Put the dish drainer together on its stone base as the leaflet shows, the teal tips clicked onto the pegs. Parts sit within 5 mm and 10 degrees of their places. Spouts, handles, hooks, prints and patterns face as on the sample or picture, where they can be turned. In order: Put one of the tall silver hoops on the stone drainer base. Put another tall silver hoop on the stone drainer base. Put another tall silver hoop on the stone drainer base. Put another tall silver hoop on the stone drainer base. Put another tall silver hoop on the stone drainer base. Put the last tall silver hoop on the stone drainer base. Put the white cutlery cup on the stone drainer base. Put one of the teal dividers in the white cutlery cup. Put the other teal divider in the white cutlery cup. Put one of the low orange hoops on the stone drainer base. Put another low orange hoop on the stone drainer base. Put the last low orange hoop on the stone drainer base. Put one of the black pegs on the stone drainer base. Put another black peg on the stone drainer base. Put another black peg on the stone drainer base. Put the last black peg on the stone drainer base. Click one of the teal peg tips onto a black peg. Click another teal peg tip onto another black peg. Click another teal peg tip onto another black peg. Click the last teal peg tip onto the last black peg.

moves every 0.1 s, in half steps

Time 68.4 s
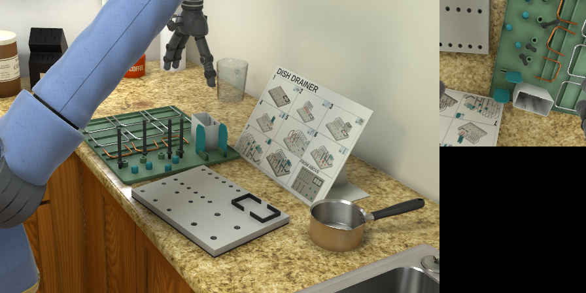C525 R488640664499600500435499576152t500408677i515590678m485590678e488539551

R496498500
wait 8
R498496501t500501500i500499500m500499500
R498490501t500509500i500491500m500491500
R496484500t500512500i500488500m500488500
R496486500t500511499i500489499m500489499
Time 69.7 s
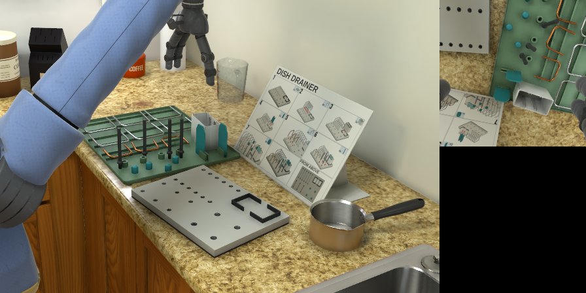C525 R488639664499600500435499576142t500417677i515581679m485581679e488539551

Rt500508499i500490499m500490499
Rt500506500i500489500m500489500
Rt500506500i500488500m500488500
Rt500506500i500488500m500488500
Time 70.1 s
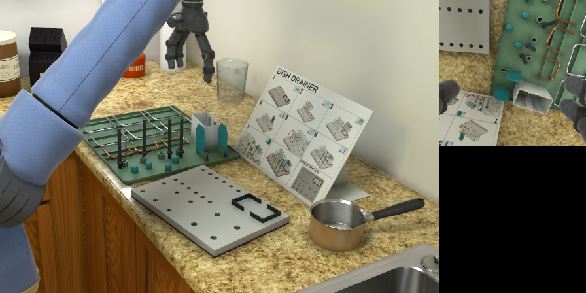C525 R488638664499600500435499576119t500426677i515567678m485567678e487539551

Rt500507500i500488500m500488500
R494498500t500508500i500488500m500488500
R494496500t500509500i500488500m500488500
R494496500t500509500i500488497m500488497
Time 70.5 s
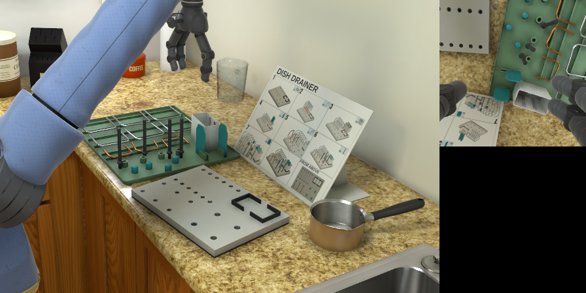C525 R488638664499600500435499576097t500434677i515554678m485554678e487539551

Rt500509500i500488491m500488491
R496498500t500510500i500487484m500487484
Rt500510500i500488486m500488486
Rt500511494i500489491m500489491
